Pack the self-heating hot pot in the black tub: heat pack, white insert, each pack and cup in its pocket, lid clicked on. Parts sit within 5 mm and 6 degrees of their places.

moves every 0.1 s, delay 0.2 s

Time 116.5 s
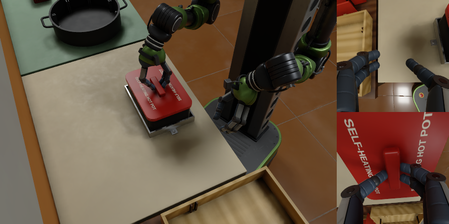C552 R495712446512597479591498542019t500483644i512519646m488519646e543694533 L544697394449577461471527592046t500532645i512469646m488469647e625694456

R501490501t500497500i500503500m500503500
R501484501t500497500i500504500m500504500
R501480501t500492500i500508500m500508500
R500474501t500483501i500515500m500515500
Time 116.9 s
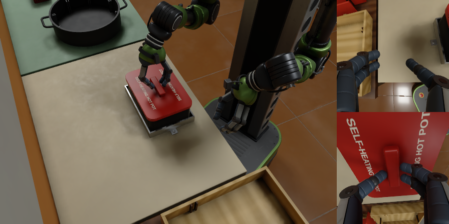C552 R495709446512597479591498542025t500480644i512522646m488522646e543694532 L544697394449577461471527592046t500532645i512469646m488469647e625694456

R501468501t500484501i500513501m500514500
R501459501t500488501i500510501
R501450501
R501449501i500502500
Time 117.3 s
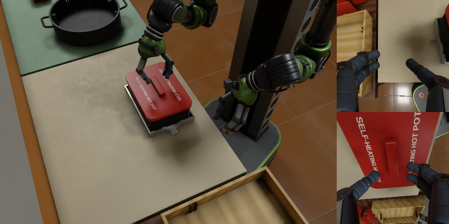C552 R495698446512597479591498542055t500464645i512536647m488536646e539695526 L544698394449577461471527592046t500532645i512469646m488469647e625694456

R501455501
R501468501
R501482501
hold
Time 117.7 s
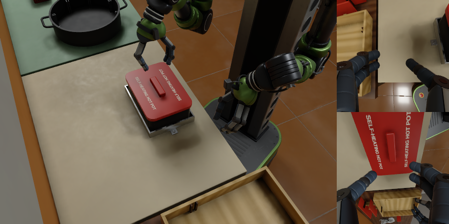C552 R495683446512597478591498542059t500462645i512537647m488537646e533694515 L544698394449577461471527592046t500532645i512469646m488469647e625694456

hold
hold
hold
hold
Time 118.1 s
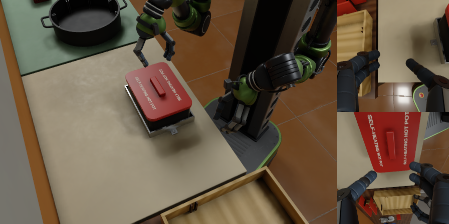C552 R495681446512597479591498542059t500462645i512537647m488537646e532693513 L544698394449577461471527592046t500532645i512469646m488469647e625694456

hold
hold
hold
hold
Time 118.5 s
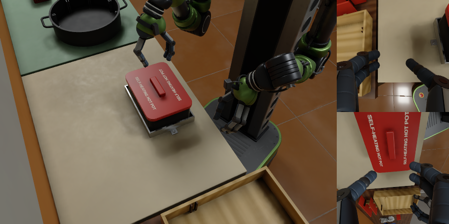C552 R495681446512597479591498542059t500462645i512537647m488537646e532693513 L544698394449577461471527592046t500532645i512469646m488469647e625694456

hold
hold
hold
hold
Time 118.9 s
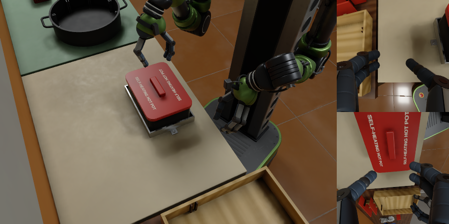C552 R495681446512597479591498542059t500462645i512537647m488537646e532693513 L544698394449577461471527592046t500532645i512469646m488469647e625694456

done
